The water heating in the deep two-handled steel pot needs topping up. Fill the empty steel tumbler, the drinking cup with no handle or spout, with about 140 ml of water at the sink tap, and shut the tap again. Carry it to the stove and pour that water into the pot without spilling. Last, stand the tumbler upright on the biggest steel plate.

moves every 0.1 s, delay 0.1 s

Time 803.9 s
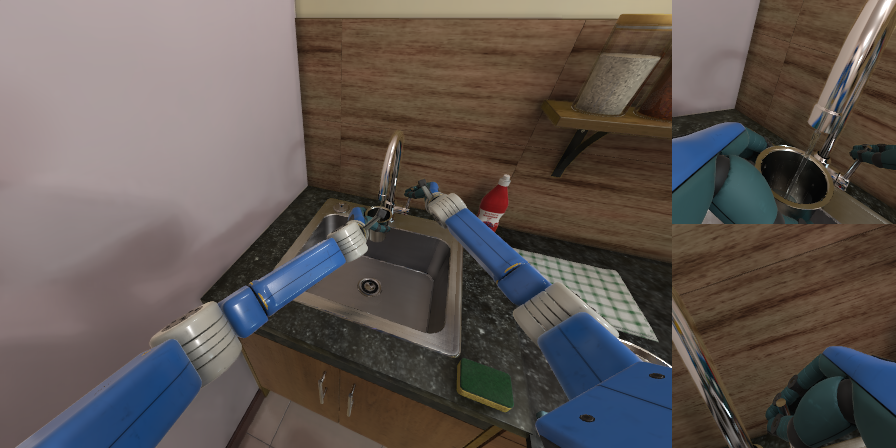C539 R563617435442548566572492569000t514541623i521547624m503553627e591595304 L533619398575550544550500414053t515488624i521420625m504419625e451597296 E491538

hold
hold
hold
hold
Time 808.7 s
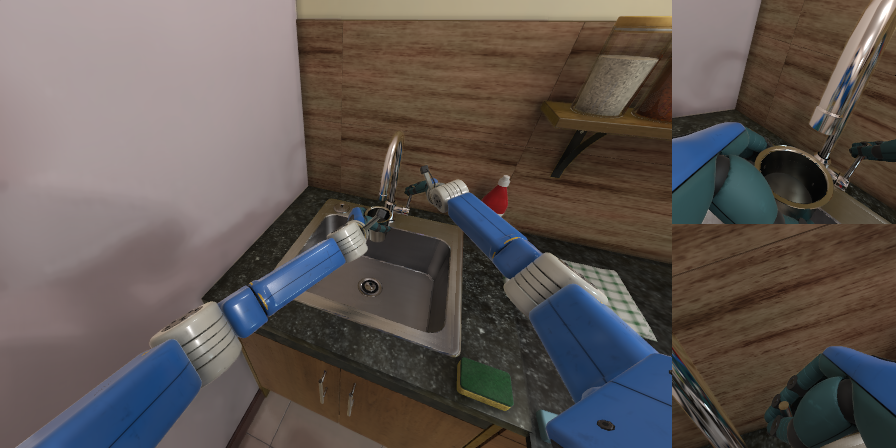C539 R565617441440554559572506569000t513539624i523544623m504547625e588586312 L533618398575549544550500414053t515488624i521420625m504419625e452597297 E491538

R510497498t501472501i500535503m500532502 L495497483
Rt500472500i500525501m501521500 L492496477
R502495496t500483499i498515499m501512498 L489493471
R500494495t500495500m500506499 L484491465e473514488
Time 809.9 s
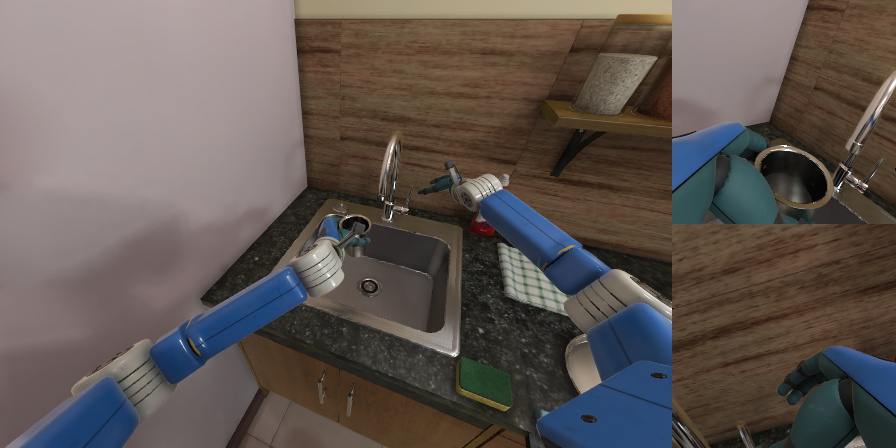C539 R576607428441557557570501571058t515510624i521583625m504583625e604584302 L513603369569550553561500420053t515488624i521420625m504419625e426607286 E491538

R497485468505488486500 L472463488500490500500
R493487469505488485500 L474465488499490500500
R493488469506488485500 L477469490499491501500e497490507
R493487469506488485500 L481474491500492501500e498490507
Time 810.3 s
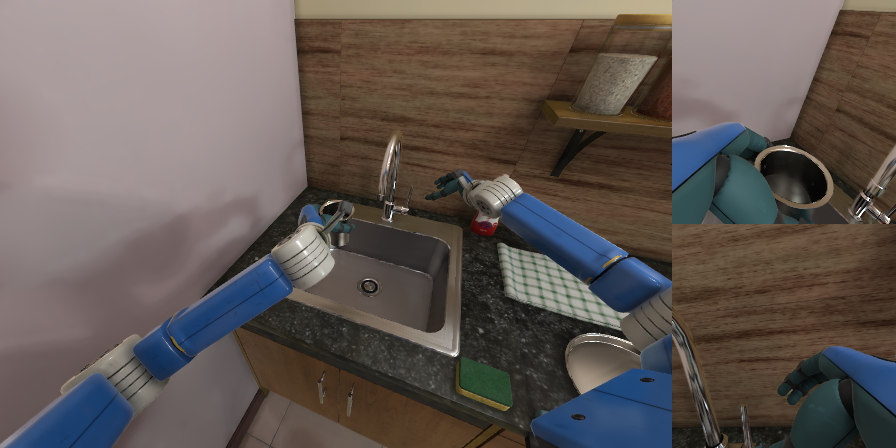C539 R575602415444564553557483580058t515510624i521583625m504583625e616580292 L503590365561550561571499430053t516488624i521420625m504419625e424605287 E491538

R494487469506488485500 L484479493500494500500e498492506
R494487469505488485500 L489484494500496500500
R493488469505487485500 L492489495500497500500
R494488469505488485500 L495493497
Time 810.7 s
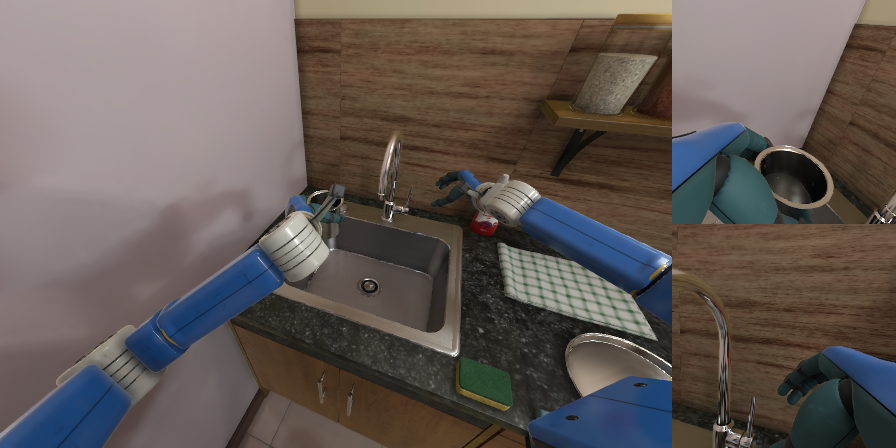C539 R573598403450571550538466586058t515510624i521583625m504583625e623574284 L497583363556551565576500435053t516488624i521420625m504419625e423602289 E491538

R494488469506488486500 Lt500485498
R493487469506488486500
R493488469505488485500
R493488469505488485500
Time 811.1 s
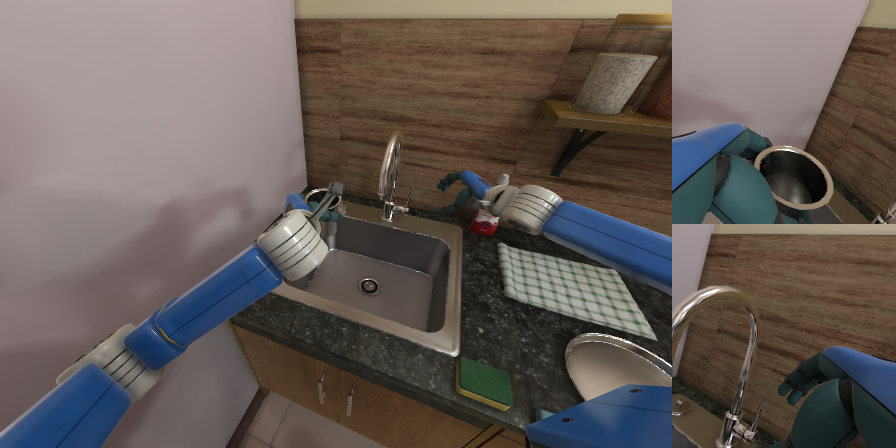C539 R571594392457576548516454587058t515510624i521583625m504583625e629565276 L496582363555551566577500436053t515488624i521420625m504419625e423602290 E491538

R494488469505488485500
R494488469505488485500
R494488469506488485500
R494488469506489486500
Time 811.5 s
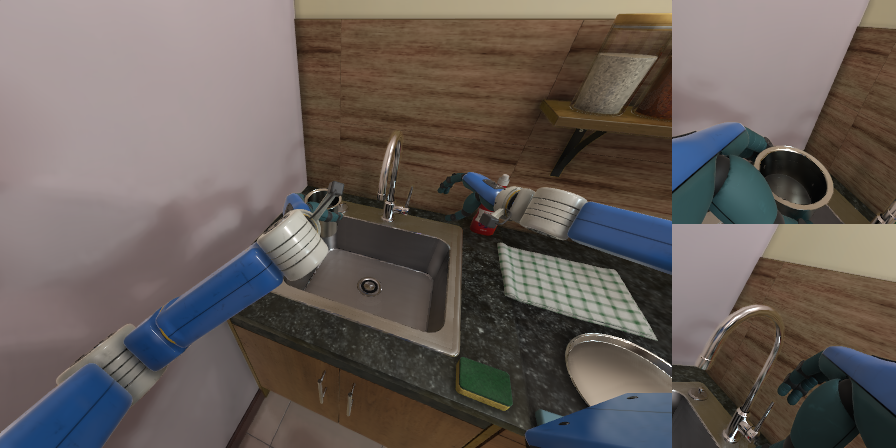C539 R570590380466581547491447584058t515510624i521583625m504583625e632553268 L496582363555551566577500436053t515488624i521420625m504419625e423602290 E491538

R494489470505489487500
R495490474504490488500
R496492479503492490500
R497494484502495493500
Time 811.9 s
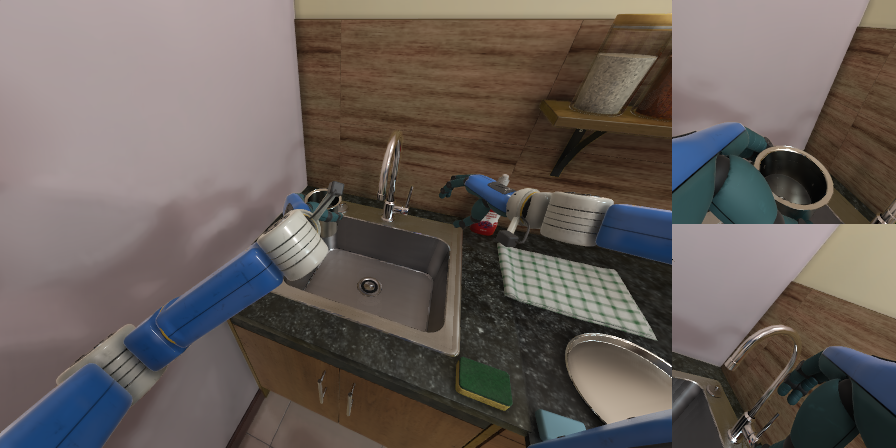C539 R568586370474583549470445578058t515510624i521583625m504583625e633540261 L496582363555551566577500436053t515488624i521420625m504419625e423602290 E491538

R497495489501496496500
R498497493501498498500
hold
R500498498
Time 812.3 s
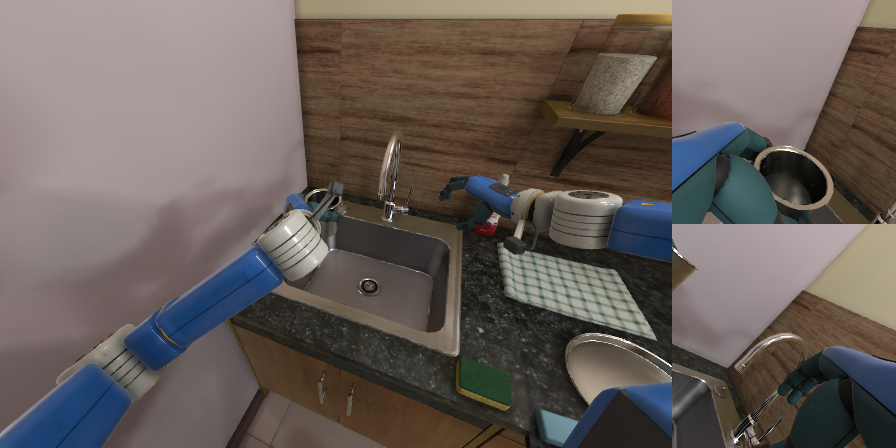C539 R567585367476584549464445575058t515510624i521583625m504583625e631534259 L496582363555551566577500436053t515488624i521420625m504419625e423602290 E491538

hold
hold
hold
hold
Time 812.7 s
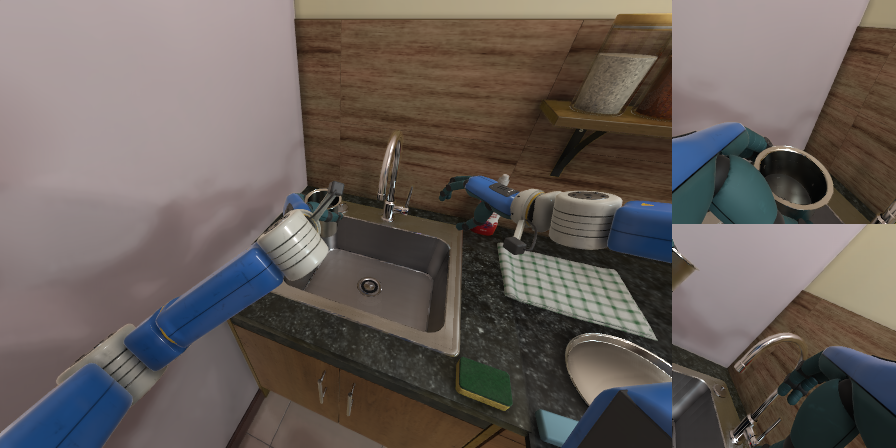C539 R567585367476584549464445575058t515510624i521583625m504583625e631534259 L496582363555551566577500436053t515488624i521420625m504419625e423602290 E491538

hold
B498496498
Lt502485498 B493489495
B488480491
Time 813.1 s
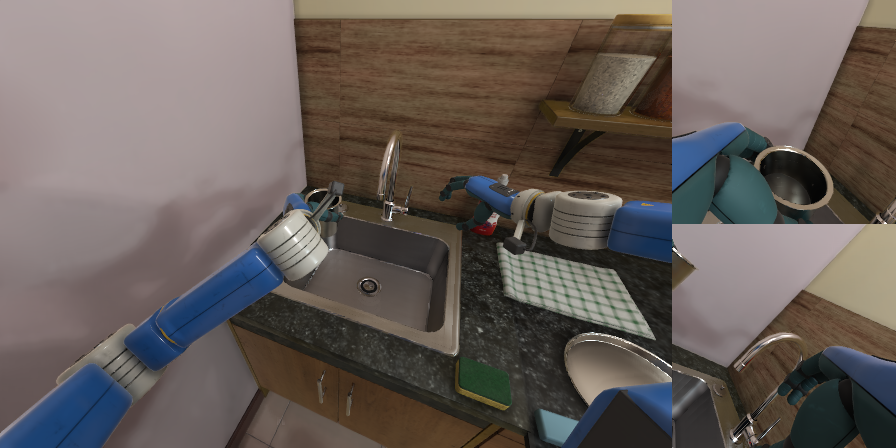C539 R568585367476584549464445575058t515510624i521583625m504583625e632534259 L497582363555551566577500436053t515488624i521420625m504418625e423602289 E491538

B483471487
B479463484
B474456480
B470451477
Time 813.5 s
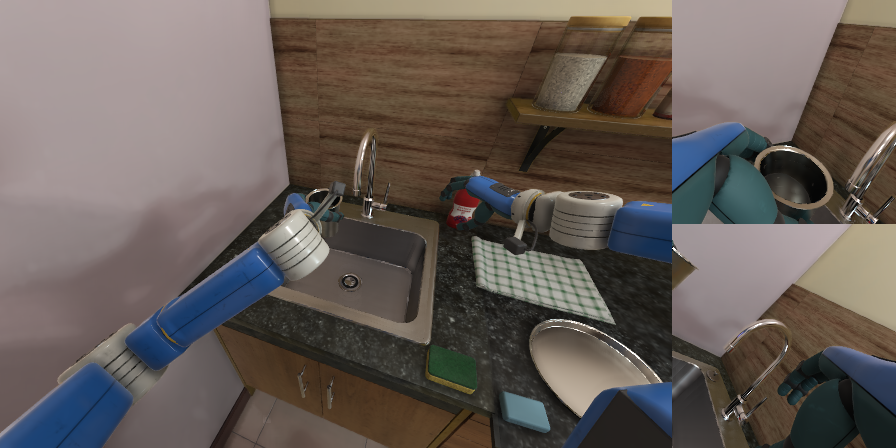C539 R568585367476584549464445575058t515510624i521583625m504583625e631534260 L497582363556551566577500436053t515487624i521420625m504419625e422601290 E491538

B466446475
B465443474
B463439472
B462438471
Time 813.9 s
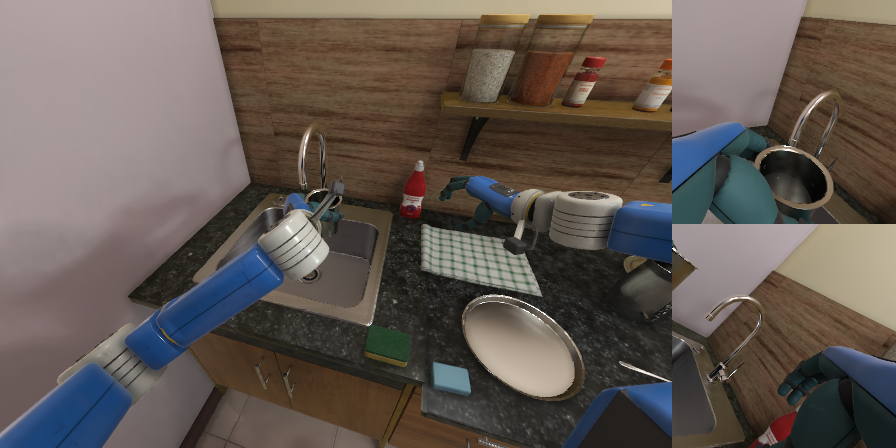C539 R568585367476584549464445575058t515510624i521583625m504583625e628534261 L497582363555551566577500436053t515488624i521420625m504419625e419602290 E491538

B461437471
B462438471
B463440472
B465443474
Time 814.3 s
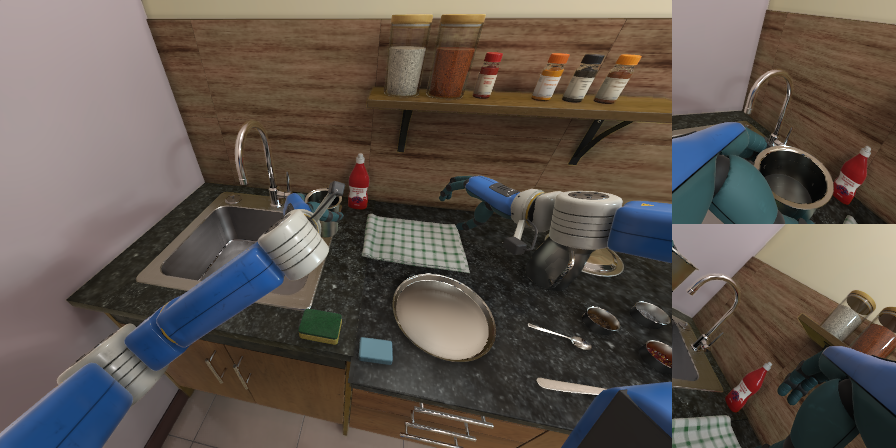C539 R567586367476583549464445575058t515510624i521583625m504583625e627534261 L496582363555551566577500436053t515488624i521420625m504419625e418602290 E491538

B467446476
B471452478
B475458480
B479466484
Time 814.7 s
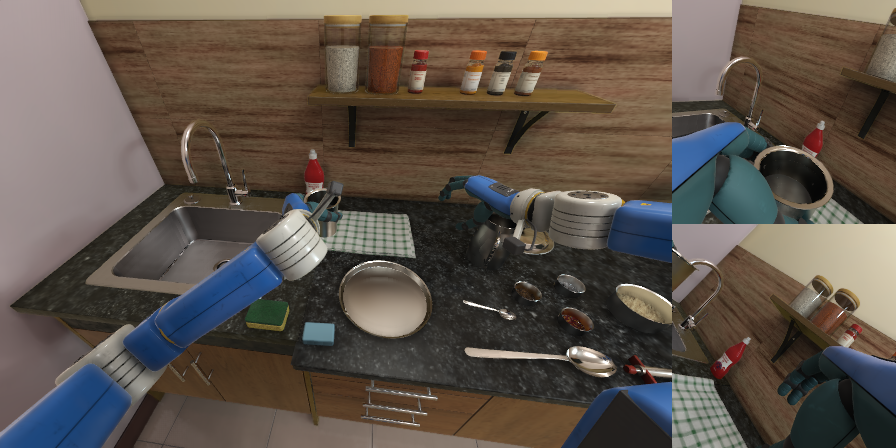C539 R567585367476583549464445575058t515510624i521583625m504583625e627534261 L496582363555551566577500436053t515488624i521420625m504419625e418602290 E491538

B484474488
B489482492
B495490495
B498494497
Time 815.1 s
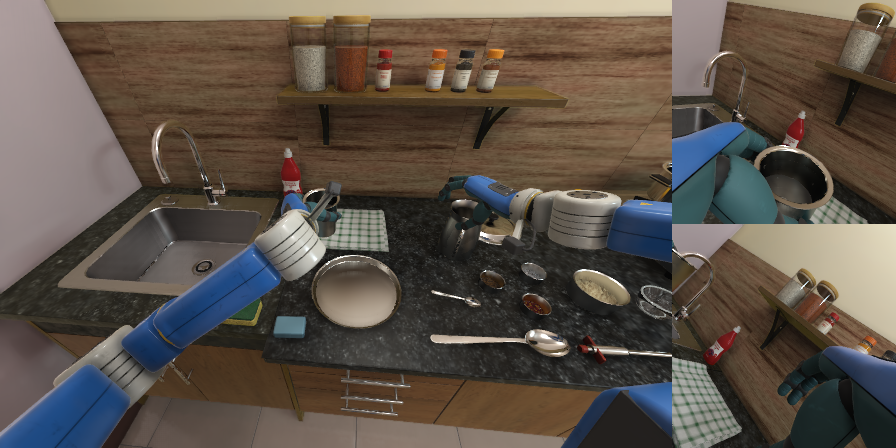C539 R566585367476583549464445575058t515510624i521583625m504583625e629534260 L495582363555551566577500436053t515488624i521420625m504419625e419602290 E491538

B499491496
B498481493
B497470488
B496460484
